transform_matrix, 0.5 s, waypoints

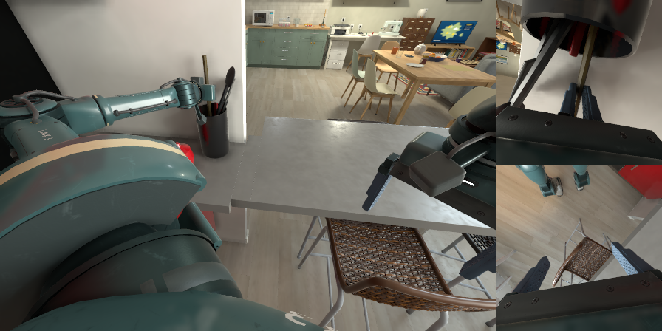R 348 54 1174, 0 0 -100, 0 100 0, 110. L 402 749 1154, 66 70 -27, -72 69 1, 13. Camera 81 68 1412, 46 61 -64, 80 -60 0
right matrix: -1.000 0.000 0.000 0.348 0.000 1.000 0.000 0.054 0.000 0.000 -1.000 1.174; gripper: 0.110
left matrix: -0.188 -0.724 0.664 0.402 -0.190 0.690 0.698 0.749 -0.964 0.005 -0.267 1.154; gripper: 0.013

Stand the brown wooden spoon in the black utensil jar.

left matrix: -0.188 -0.724 0.664 0.403 -0.191 0.690 0.698 0.749 -0.963 0.005 -0.268 1.148; gripper: 0.024
